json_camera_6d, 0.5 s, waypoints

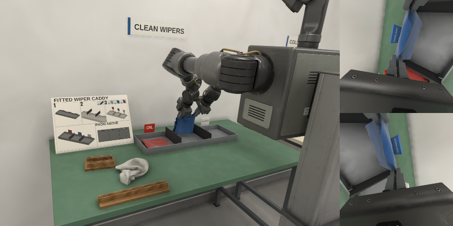R 164 8 1494, -40 59 70, -32 -81 50, 4. L 60 17 1439, -26 58 77, 33 81 -49, 4. Base. Camera 583, 6 -96 -28
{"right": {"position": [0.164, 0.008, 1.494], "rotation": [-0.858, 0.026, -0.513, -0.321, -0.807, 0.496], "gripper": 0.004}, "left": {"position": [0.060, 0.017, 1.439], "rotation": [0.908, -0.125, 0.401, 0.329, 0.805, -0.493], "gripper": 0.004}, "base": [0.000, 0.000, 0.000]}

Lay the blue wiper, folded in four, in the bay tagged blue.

{"right": {"position": [0.167, 0.066, 1.500], "rotation": [-0.857, 0.030, -0.514, -0.314, -0.821, 0.476], "gripper": 0.000}, "left": {"position": [0.062, 0.074, 1.445], "rotation": [0.908, -0.126, 0.401, 0.323, 0.820, -0.473], "gripper": 0.000}, "base": [0.000, 0.000, 0.000]}
